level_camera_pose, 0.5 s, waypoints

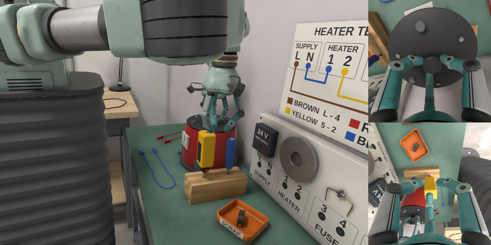R 96 209 542, 0 100 0, -96 0 29, 32, tips 0 -24 147, 21 12 147, -21 12 147. L 121 292 824, 0 100 -1, -55 1 84, 36, tips 0 32 145, 19 -11 146, -21 -12 145. Base. Camera 481, 2 35 94, 100 -5 0
R524552385500600500404500529032t500500500i500500500m500500500 L530573456500600499445501584036t500500500i500500500m500500500 B500500500

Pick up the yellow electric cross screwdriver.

R524552386500600500404499529032t500499500m499501500 L530574456500600499445501584022t501469484i470522477m529520480 B501500500
